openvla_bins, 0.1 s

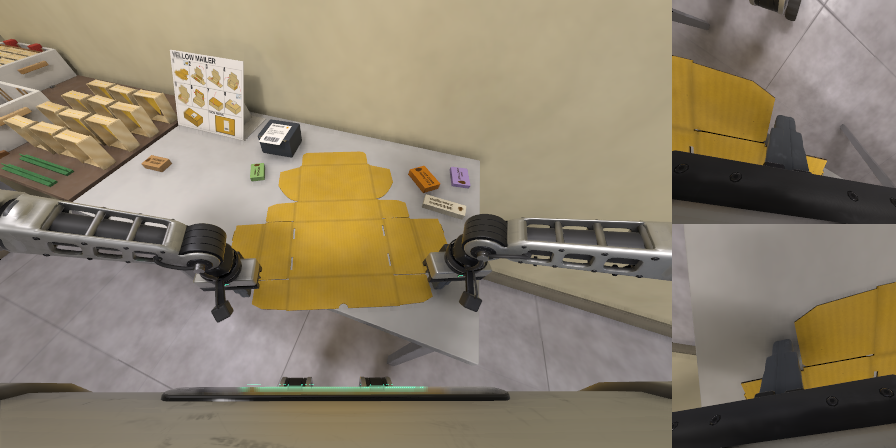R 244 143 545, 0 58 81, -100 4 -3, 0. L -212 158 534, 0 58 81, -100 4 -3, 0. Base. Head 0 54. Camera 540, 0 -58 -81

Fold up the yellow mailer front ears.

127 129 128 128 128 128 0 129 128 129 128 128 128 0 128 128 128 128 128
